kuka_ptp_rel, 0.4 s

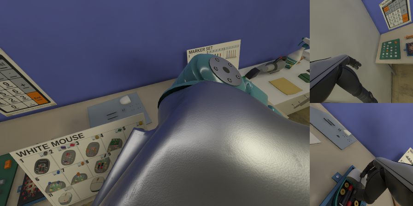R joints -66 -14 31 128 6 -20 28, 51 -422 856, 9 -9 -99, 66 -74 13, 9, tips 18 29 107, 18 63 108, 6 44 67. L joints 25 77 16 113 78 -95 19, 400 459 1250, 0 0 -100, -100 0 0, 96, tips 15 12 123, 21 -106 124, 4 -106 125. Torso joints 414. Base. Head -69 51. Camera 64 -71 1465, 23 -59 -78, -93 -36 0

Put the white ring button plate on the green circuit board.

R: PTP_REL {A1 0.17, A2 0.41, A3 -0.48, A4 -0.65, A5 -1.61, A6 0.34, A7 1.60}
R: GRIP(6.7)
